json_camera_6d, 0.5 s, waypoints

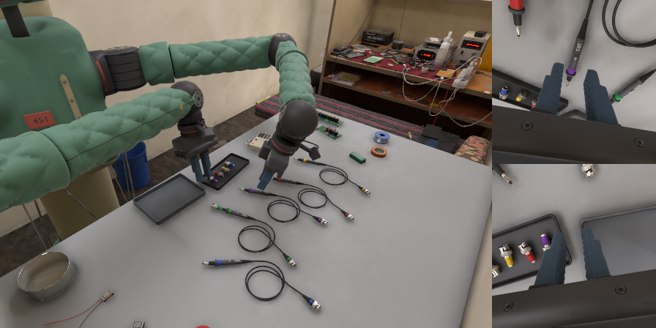R -115 30 810, 16 90 41, -64 41 -65, 19. L 46 46 802, -35 71 61, -20 58 -79, 25. Camera 563, 2 -80 -60
{"right": {"position": [-0.115, 0.030, 0.810], "rotation": [0.748, 0.166, -0.642, -0.645, 0.409, -0.646], "gripper": 0.019}, "left": {"position": [0.046, 0.046, 0.802], "rotation": [0.915, 0.398, 0.065, -0.198, 0.583, -0.788], "gripper": 0.025}}

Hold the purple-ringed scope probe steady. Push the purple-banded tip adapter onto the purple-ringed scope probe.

{"right": {"position": [-0.108, 0.001, 0.852], "rotation": [0.658, 0.065, -0.750, -0.701, 0.417, -0.579], "gripper": 0.019}, "left": {"position": [0.046, 0.046, 0.801], "rotation": [0.916, 0.397, 0.064, -0.198, 0.583, -0.788], "gripper": 0.025}}
